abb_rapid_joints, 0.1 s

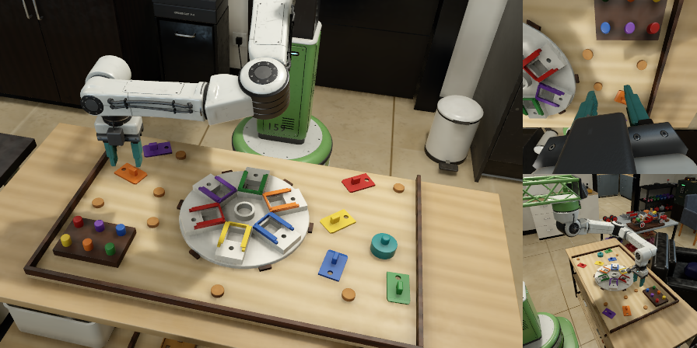R joints -16 72 96 100 -72 -88 -96, 678 -264 177, 0 1 -100, 18 -98 -1, 48. Torso joints 505. Base. Camera 1524 223 986, -73 -14 -67, -21 98 3
MoveAbsJ [-16.3,72.3,96.3,99.9,-71.6,-87.6,-95.7], vmax, fine, tool0;
g_MoveTo 48.0;
Set_torso [504.9];
Set_base [0.0,0.0,0.0];

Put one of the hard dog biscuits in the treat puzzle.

MoveAbsJ [-9.9,68.3,97.5,90.4,-68.1,-83.2,-95.7], vmax, fine, tool0;
Set_base [0.1,-0.1,0.0];
